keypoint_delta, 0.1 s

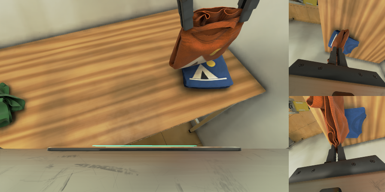R 238 195 321, 15 98 -11, -20 14 97, 7. L 98 195 292, 35 94 -6, -21 14 97, 5. Base. Head 0 63. Camera 1242, 0 89 45, 100 0 0

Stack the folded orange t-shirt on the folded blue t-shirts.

R503500500496501504498499495 L502500500500500495498501504 B500500457
